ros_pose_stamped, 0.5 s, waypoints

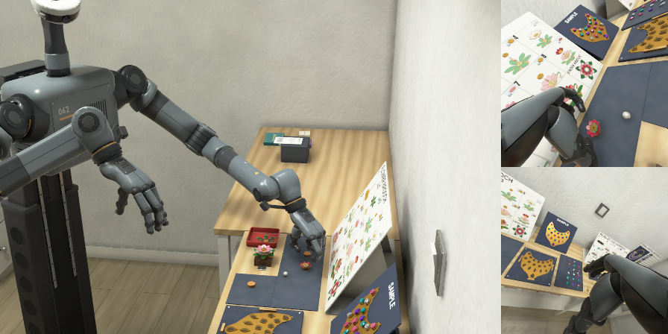R 540 -239 356, 0 0 -100, 100 0 0, 96, tips 17 -13 122, 29 106 123, 6 107 125, -18 107 121. L 679 273 39, -1 0 -100, -98 22 1, 29, tips 17 -15 108, 27 -78 109, 6 -44 75, -13 -40 66. Base. Camera 1413 -1120 967, -51 77 -38, 84 55 -2
right_pose: {position: {x: 0.5402, y: -0.2387, z: 0.3560}, orientation: {x: -0.707, y: -0.707, z: 0.000, w: 0.000}}
right_gripper: {position: 0.0960}
right_thumb: {thumb_x: 0.0168, thumb_y: -0.0127, thumb_z: 0.1219}
right_index: {index_x: 0.0291, index_y: 0.1060, index_z: 0.1235}
right_middle: {middle_x: 0.0056, middle_y: 0.1070, middle_z: 0.1246}
right_ring: {ring_x: -0.0180, ring_y: 0.1068, ring_z: 0.1211}
left_pose: {position: {x: 0.6786, y: 0.2732, z: 0.0393}, orientation: {x: 0.625, y: -0.780, z: -0.003, w: 0.005}}
left_gripper: {position: 0.0295}
left_thumb: {thumb_x: 0.0168, thumb_y: -0.0149, thumb_z: 0.1082}
left_index: {index_x: 0.0268, index_y: -0.0779, index_z: 0.1094}
left_middle: {middle_x: 0.0056, middle_y: -0.0438, middle_z: 0.0745}
left_ring: {ring_x: -0.0131, ring_y: -0.0405, ring_z: 0.0663}
base: {forward: 0.0000, left: 0.0000, turn_left: 0.000}

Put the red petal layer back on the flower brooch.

right_pose: {position: {x: 0.5399, y: -0.2388, z: 0.3562}, orientation: {x: -0.707, y: -0.707, z: 0.000, w: 0.000}}
left_pose: {position: {x: 0.6813, y: 0.2737, z: 0.0321}, orientation: {x: 0.621, y: -0.783, z: -0.002, w: 0.002}}
left_gripper: {position: 0.0291}
left_thumb: {thumb_x: 0.0173, thumb_y: -0.0159, thumb_z: 0.1077}
left_index: {index_x: 0.0269, index_y: -0.0769, index_z: 0.1089}
left_middle: {middle_x: 0.0056, middle_y: -0.0438, middle_z: 0.0746}
left_ring: {ring_x: -0.0132, ring_y: -0.0404, ring_z: 0.0664}
base: {forward: 0.0000, left: 0.0001, turn_left: 0.000}
